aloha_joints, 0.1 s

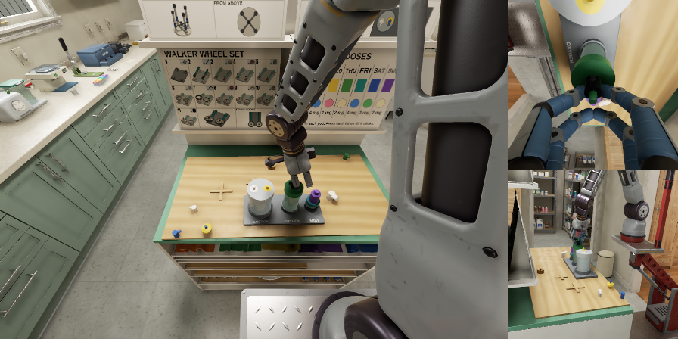R joints -16 25 129 -32 36 42, 596 33 177, 0 -33 -95, 100 4 -1, 11, tips 18 -13 146, 18 14 145, -18 5 143, -18 -6 143. Torso joints 546. Base. Head 0 47. Camera 206 190 657, 68 0 -73, 0 -100 0
[-0.279, 0.432, 2.254, -0.563, 0.627, 0.729, 0.09, 0.018, -0.013, 0.146, 0.018, 0.014, 0.145, -0.018, 0.005, 0.143, -0.018, -0.006, 0.143, 0.546, 0.000, 0.000, 0.000, 0.002, 0.822]

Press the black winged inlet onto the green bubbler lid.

[-0.282, 0.439, 2.252, -0.571, 0.628, 0.738, 0.00, 0.018, 0.001, 0.140, 0.018, -0.006, 0.137, -0.018, -0.006, 0.137, -0.018, 0.006, 0.137, 0.546, 0.000, 0.000, 0.000, 0.001, 0.822]
